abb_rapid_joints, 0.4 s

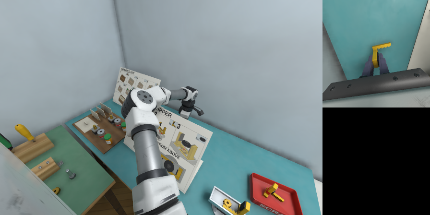R joints -51 107 117 76 66 70 71, 821 185 908, 0 2 -100, -100 -3 0, 15. Torso joints 671. Base. Camera 246 41 1476, 70 38 -61, 48 -88 0
MoveAbsJ [-50.8,107.2,116.7,76.3,66.3,70.2,70.8], vmax, fine, tool0;
g_MoveTo 15.0;
Set_torso [670.7];
Set_base [0.0,0.0,0.0];

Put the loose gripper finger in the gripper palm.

MoveAbsJ [-51.2,110.6,114.2,75.5,63.7,74.1,67.4], vmax, fine, tool0;
g_MoveTo 0.0;
